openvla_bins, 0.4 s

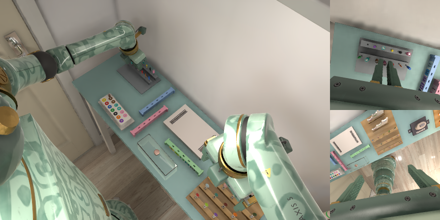R 122 149 568, -1 50 86, 48 76 -43, 110. L -112 -184 1109, 15 37 92, 68 64 -37, 11. Base. Camera 932, 1 -50 -87

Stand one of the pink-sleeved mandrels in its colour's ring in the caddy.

128 128 128 128 128 128 255 127 132 135 128 128 128 26 128 128 128
